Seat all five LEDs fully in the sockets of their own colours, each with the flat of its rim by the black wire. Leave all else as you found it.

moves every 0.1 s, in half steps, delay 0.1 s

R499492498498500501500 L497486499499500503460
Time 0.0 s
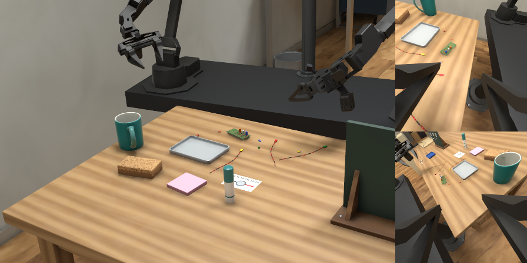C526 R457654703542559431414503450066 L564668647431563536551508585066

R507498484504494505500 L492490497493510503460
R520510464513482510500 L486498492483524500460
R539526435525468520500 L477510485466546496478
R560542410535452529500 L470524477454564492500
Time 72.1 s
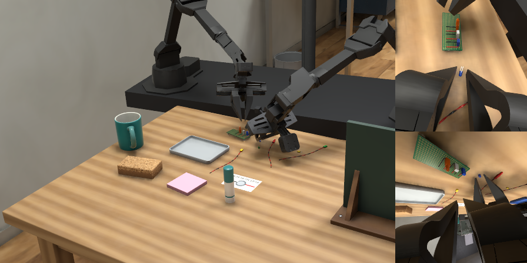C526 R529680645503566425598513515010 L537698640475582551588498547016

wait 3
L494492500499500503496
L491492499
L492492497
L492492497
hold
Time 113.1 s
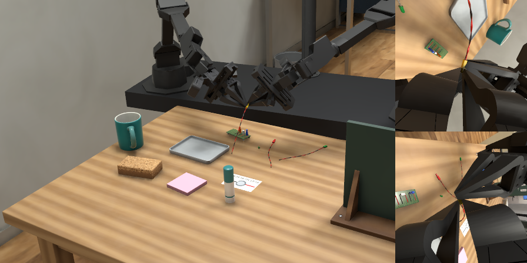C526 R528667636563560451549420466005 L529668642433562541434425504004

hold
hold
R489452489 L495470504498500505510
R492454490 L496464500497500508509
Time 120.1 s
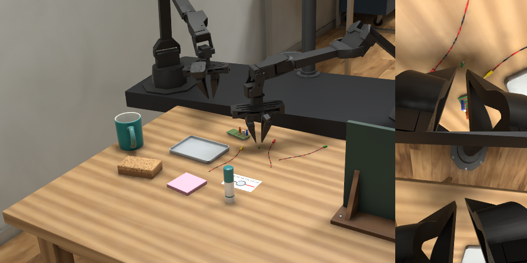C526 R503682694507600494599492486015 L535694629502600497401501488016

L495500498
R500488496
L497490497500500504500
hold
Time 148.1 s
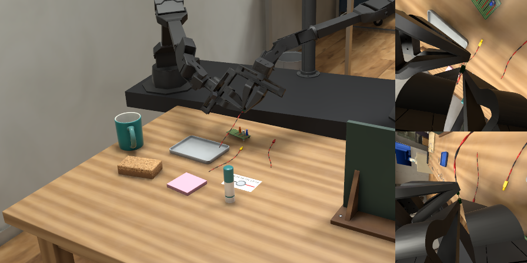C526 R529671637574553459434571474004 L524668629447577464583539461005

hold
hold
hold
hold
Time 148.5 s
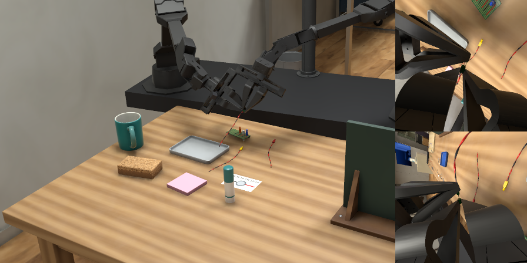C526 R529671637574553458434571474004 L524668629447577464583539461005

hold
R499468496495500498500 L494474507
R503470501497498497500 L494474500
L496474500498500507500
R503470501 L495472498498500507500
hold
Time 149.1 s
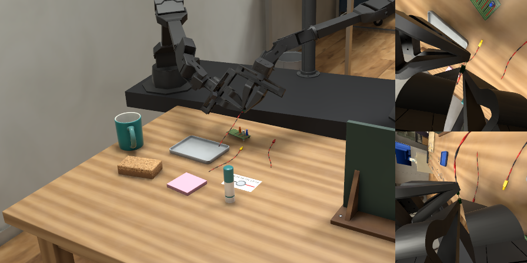C526 R529671638574553459435571475004 L524669630447577464583539460005

hold
hold
R500468500496500495500
R500466500498498494500
R500468500496500495500
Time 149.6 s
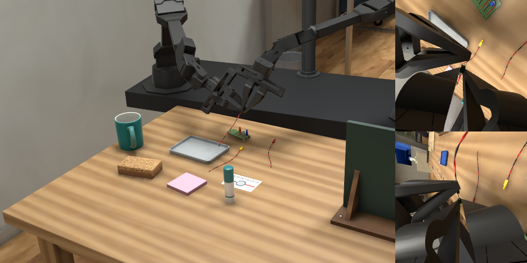C526 R529671638575553460435572474004 L524668630447577464583539461005

R501470497495500498500
R504470494493502498500
hold
R502470495
R500468496495502498500
R499468496496500495500 L496474501
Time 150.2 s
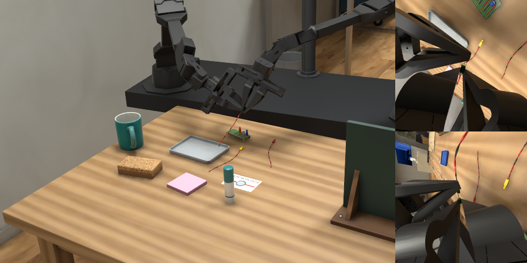C526 R529671638575553460435572475004 L524668630447577464583539461005

R496466495 L495474504
R495466493494502496500 L496474506
R496468491493504498500 L497474508500502504500
R498468488 L495476508
R498466488493504498500 L495476510
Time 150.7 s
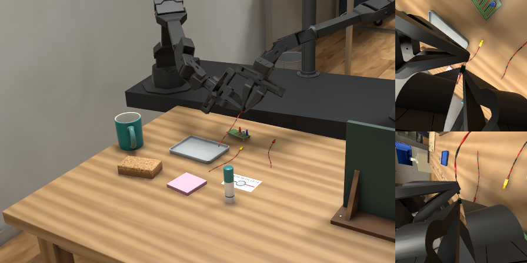C526 R529671638575553460436572475004 L524668630447577464583539461005

R498466488492504497500
hold
hold
hold
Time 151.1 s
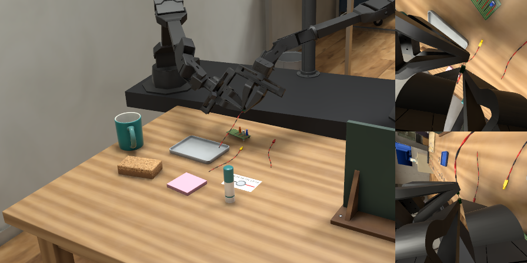C526 R529671637575553459435572475004 L524668630447577464583539460005

hold
hold
R495464487492504497500
R492464486
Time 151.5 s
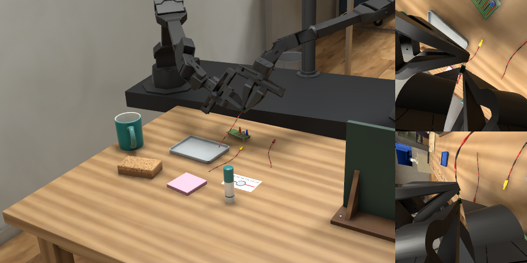C526 R529671637575553459435572475004 L524668630447577464583539460005

R489464483490506497500 L494478513
R486462480 L494478517500504504500
R482460477490508497500 L493478522
R480460476490510495500 L491478527
R477458473 L493480531
R475458473490510495500 L491480533501506504500
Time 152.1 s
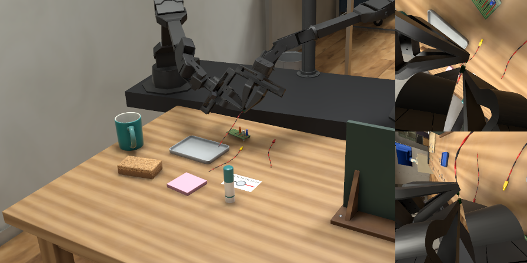C526 R529671637574552458435572475004 L524668629447576464583539460005

R474460476
hold
hold
hold
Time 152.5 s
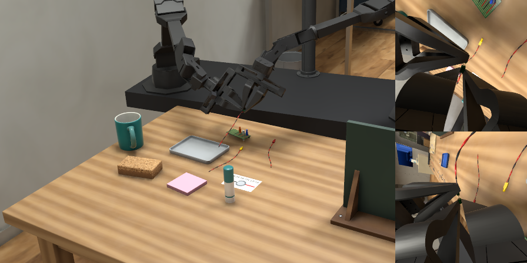C526 R529671637574552458435572474004 L524668629447576463583538460005

R495466493494502496500 L495476510502500506500
R514470508495496498500 L498472490501498508500
R514470509495494498500 L498472488
L498474490
R510470509 L498474494
R508470505497496499500 L497474499
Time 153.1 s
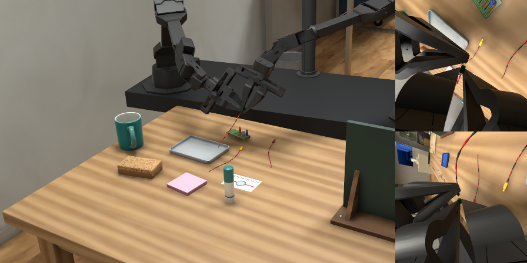C526 R528671637574552458435571474004 L524668629446576464583539460005

R508470505 L497474499500500504500
R508470503
hold
hold
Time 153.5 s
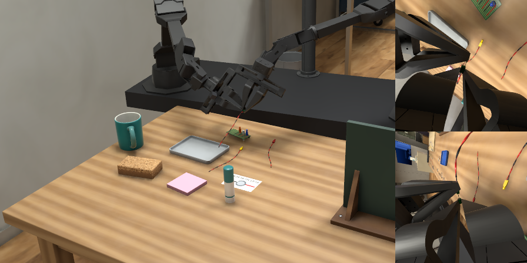C526 R529671638575553460435572474004 L524669630447577464583539461005

L497472497
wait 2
R506468498500504494500
R506468500505508492500
R508468499509510490500
R509468501509510490500
R508468499507508491500
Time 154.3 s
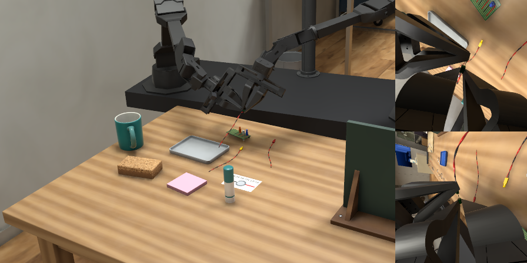C526 R529671638575553460436574479004 L524669630447577464583539461005

R506468500503506492500
R506468498
hold
hold
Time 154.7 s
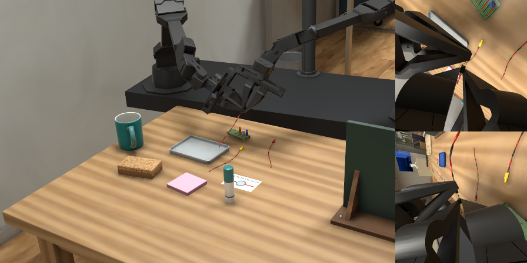C526 R529671638575553460438577486004 L524669630447577464583539461005

R502464499496500495500
R499462498495500493500
R497460499
R495462498495500493500
R499464496494502496500
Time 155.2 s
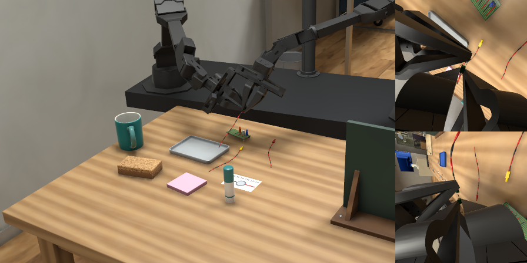C526 R530671638576552461439578486004 L524669630447577464583539461005

R502466495
R504468494493502498500
R504468494491502499500
R504466494493502498500
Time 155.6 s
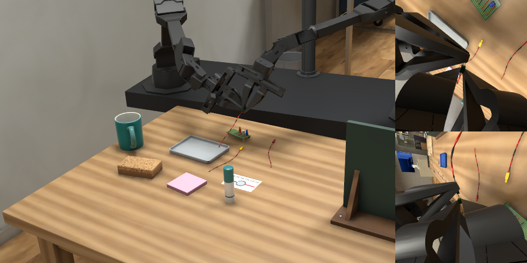C526 R529671638576552460439578486004 L524669630447577464583539461005

R503464497494502496500
R499464496 L496472501
R498462494 L495474504
R497462493494502496500 L496474506
R496464491492504497500 L495474508498502505500
R496462489
L494476513
R496462489
hold
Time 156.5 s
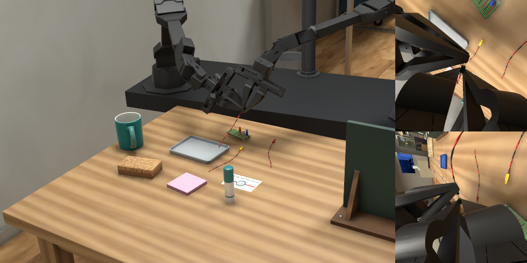C526 R529670637575552459439578487004 L524668630447577464583539460005

hold
R494462490492504497500
R491464488
R488462485492506497500 L495476515
R485462484492508497500 L494476517
R483462483 L494476517501504504500
L495478519
hold
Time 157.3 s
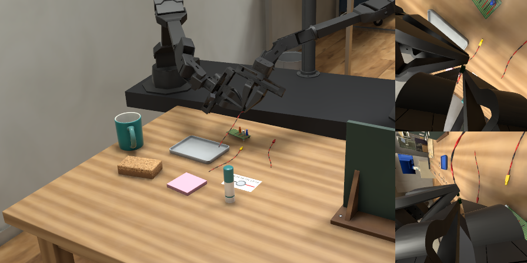C526 R529670637575551458439578487004 L524668630447576464583539460005

L494476517
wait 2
R487462488 L494476513500502506500
R489462489491504499500 L495476510
R487462488 L494476513
R483462485491506499500 L495476515
R480462482 L495478519
R475460480489508498500 L494478524500504504500
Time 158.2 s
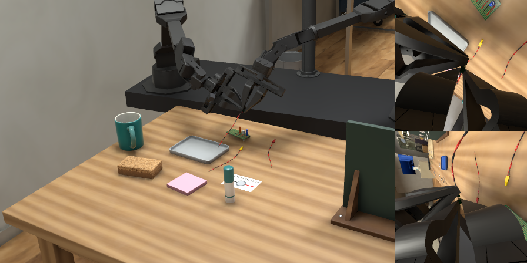C526 R529670637575551458439578487004 L524668630447577464583539460005

R472460479 L493478526
R472460477 L492480529
hold
hold
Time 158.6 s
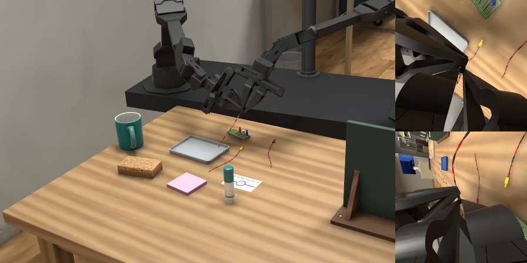C526 R528670636575551457439578486004 L524668630447576464583539460005

hold
R487460488492504497510 L496476512502502506500
R499458496492500497506 L497474499500500506500
R506456500 L499474498
R509460501 L497474499500500506500
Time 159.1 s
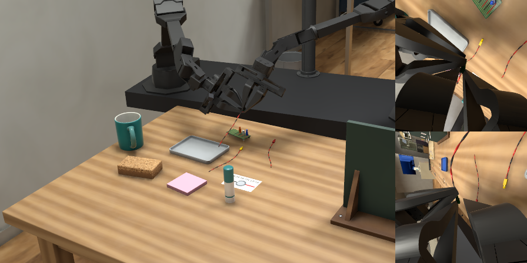C526 R528670636574551457439578486010 L524668629447576464583539460005

R507472502496498495500
R507486502498498494500
R506490504496496491500
R505492502496496489500 L497474499
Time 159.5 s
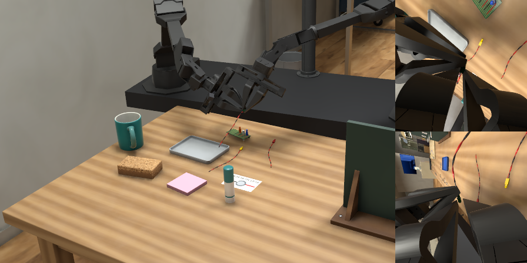C526 R528670636575550457439578485009 L524668629447576464583539461005

R503494501497496486500
R501492502497496486500
R501492502496496484500
R499492503496496484500
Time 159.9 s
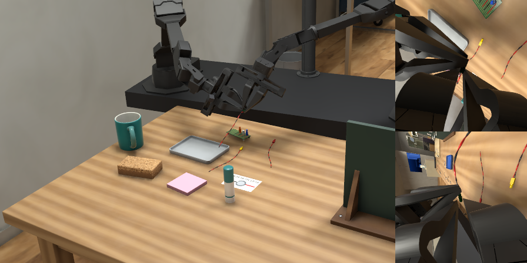C526 R529670636579545458445581481010 L524668629447576464583540461005

R498494501496496484500
R498492501497496486500
R498492501497498486500
R498492501497498486500
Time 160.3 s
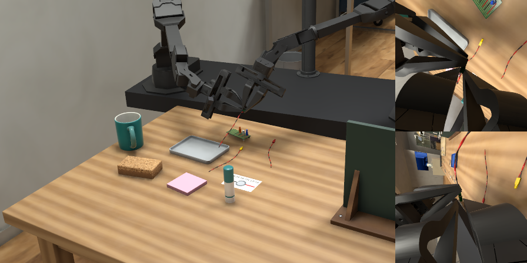C526 R529670637583538459451584478010 L524668629447576464583540461005

R498494501497498486500
R500494500498496488500
R499492498496498491500
R499490498496498491500
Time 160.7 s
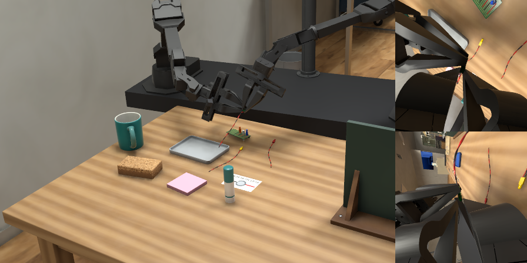C526 R529670637586533461456586476010 L524668629447576464583540461005

hold
R497486497497498493500
R497484497
R498478494496500495491
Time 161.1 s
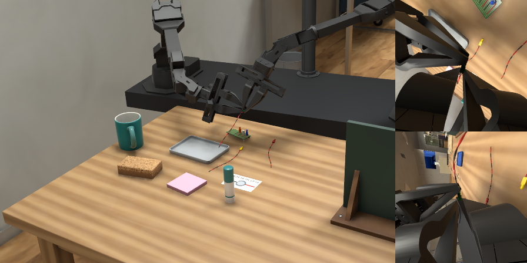C526 R529671637587530461459587475010 L524668629447576464583540461005

R500474494
R500472494494500496500
R500470494
R500468494
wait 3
R488470485494504496500 L497476514500504504500
R474470478493508498500 L494478528499506503500
R461468472493512498500 L491482542501508502500
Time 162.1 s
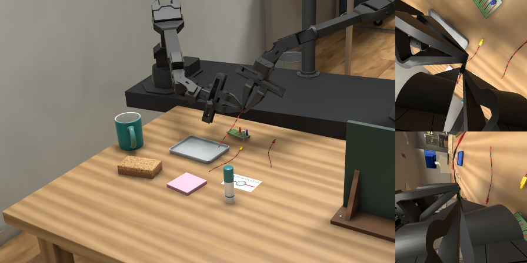C526 R529671637587530462459588475003 L524668629446576464583539461005

R449466464493516498500 L489484554501510502500
R441464459493518498500 L486486563
R433462455493520498500 L485488572503512501500
R431460456 L486488574
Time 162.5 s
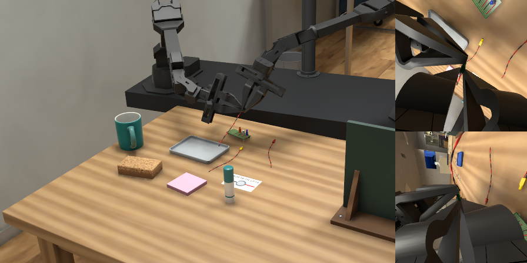C526 R529671637587530461458587475004 L524668629447576463583539460005

L485488572
hold
hold
hold
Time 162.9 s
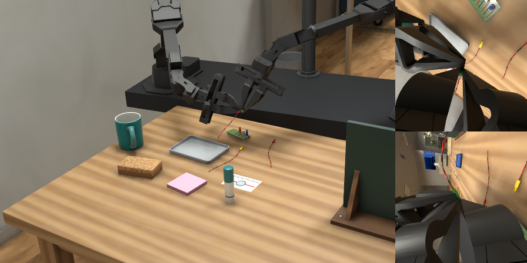C526 R527671636586531460457587475004 L524668631447577464583538459005

hold
R475464480494508496500 L493480522502502506500
R502468495495500498500 L499474487501498508500
R508468499495498498500 L501474480501496508500
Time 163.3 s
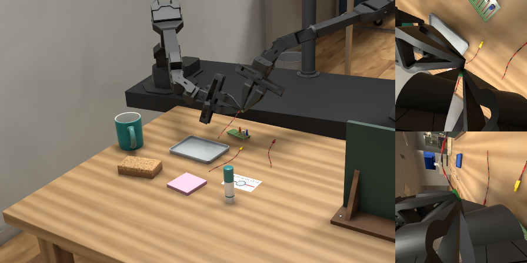C526 R527671636586531460457587475004 L524668631447577464583538459005

hold
R509470501 L503474480
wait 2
R514456509492496497500 L504472477
R519444516490496497500 L503472473
R521444522 L503472475
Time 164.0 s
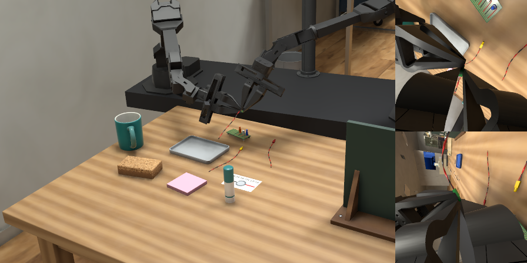C526 R527671636586531460457587475004 L524668631446576465583540460005

R521446526490498497500 L502474478
R520448529 L501474480
R520450531 L502474482
L503474480495498504500
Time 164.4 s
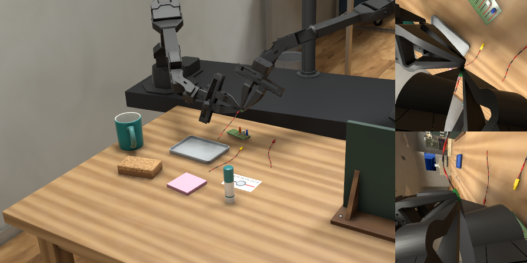C526 R527671637586530459457587476004 L524668632446577466582540460005

R521450522491496499500
R522450519
hold
L506474470495496504500
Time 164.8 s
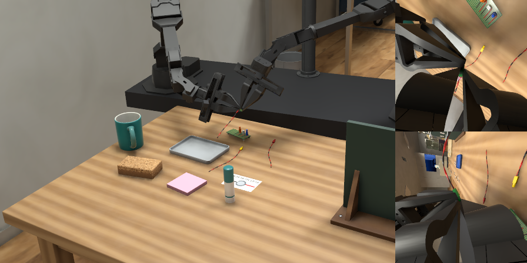C526 R527671639585530458457587476004 L523668633445577466582541460005

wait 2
R519448521490496497500
R514446525490498497500
R513446527
R515446527
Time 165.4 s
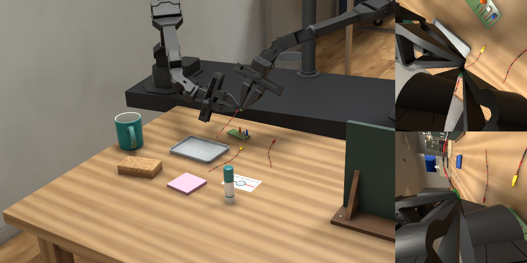C526 R526671639585530457457587476004 L523668634445577466582541459005

hold
hold
hold
hold
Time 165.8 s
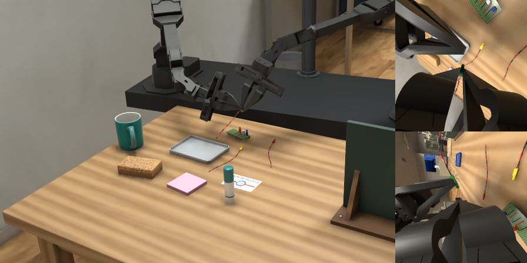C526 R528672642585531458457587476000 L524668631446576465583540460005

hold
hold
R501470497495500498500 L497470499498500507500
hold
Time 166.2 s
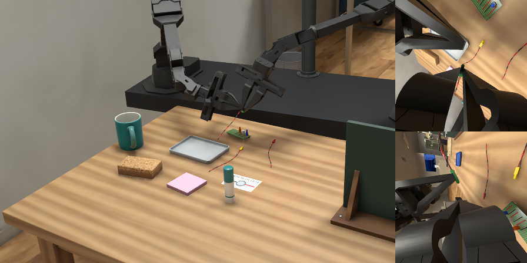C526 R528672642585531458457587476000 L524668630446576464583540460005

hold
hold
hold
R494456500487494505500 L519462495497502499500
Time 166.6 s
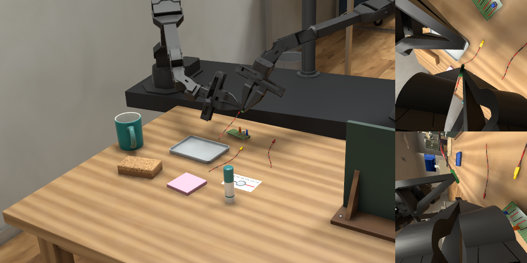C526 R528672642585531458457587476000 L524668630446576464583540460005

R485444506477488513500 L541454489496504489500
R473438515469478525500 L569454480497508475500
R465430520460472535500 L592448473498512468500
R459424527455466543500 L614456467505518464500
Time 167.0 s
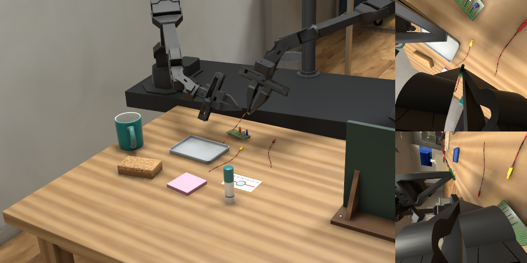C526 R526673644585537463451582469000 L530669629454582465585530457005

R454424531452462549500 L631470466513524463500
R453426533451458551500 L638484464517530466500
R454428535452458553500 L643496464517532472500
R455436539452456553500 L644512463514532471500
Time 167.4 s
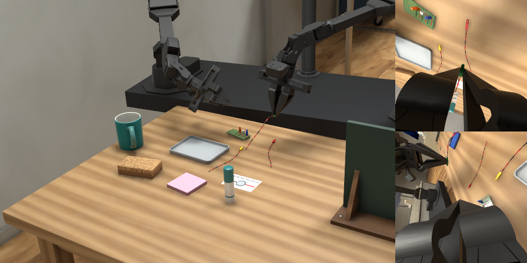C526 R519671650580553473442559444000 L549671624471593477583512445005

R456442543454456554500 L641528465514528464500
R455444543454456554500 L625556469518526459500
R455444543456456553500 L604580475522522457500
R456446543456456553500 L580592486521514466500
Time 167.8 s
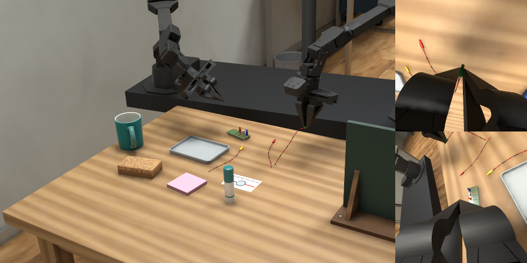C526 R512670656568570478445529421000 L570679619489599489574501432005

R456446543457456555500 L563596501518508474500
R456448543457456555500 L546564514508504488500
R457448544457456555500 L533530524503502501500
R457448544460458556500 L522510524
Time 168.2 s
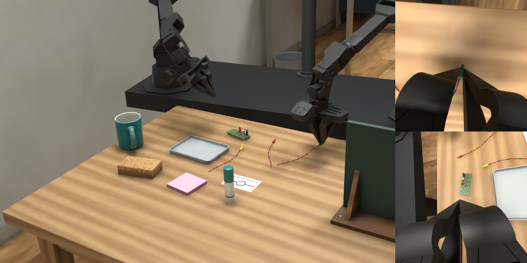C526 R505668662550584479463499407000 L580693619503600498570496428005

R458448542460460556500 L514496520497502508500
R461448539460462556500
R465448537462464556500 L498478507495500508510
R468452534467466547500
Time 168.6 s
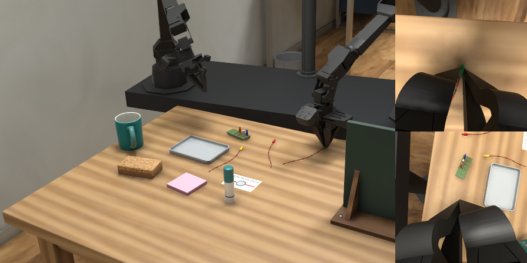C526 R498666668527592473488475404000 L583697622502600498569497428007

R472456532471468541500
R476460526476474531500
R480462521481480522500
R488464513484486513500
